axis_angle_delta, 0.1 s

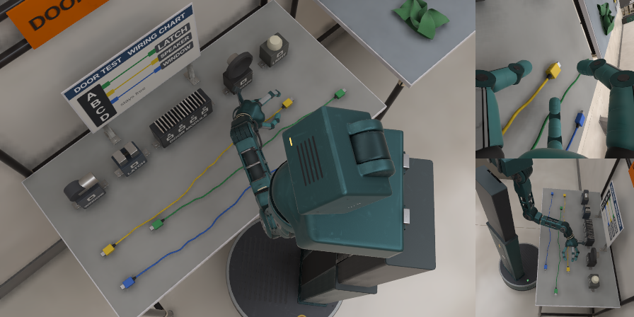R 147 -456 60, -57 -66 -50, -82 37 43, 68, tips 0 -43 152, 37 21 153, -36 21 153. Base. Camera 168 225 1445, 5 -33 -94, -99 -11 -1

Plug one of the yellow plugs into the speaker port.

position: -2.0 -1.1 -0.6; rotation: 0.00 0.00 -1.00 1.0; gripper: 5.8; thumb: 0.0 0.4 0.0; index: -0.5 -0.3 0.0; middle: 0.5 -0.3 0.0
base: 0.0 0.0 0.0
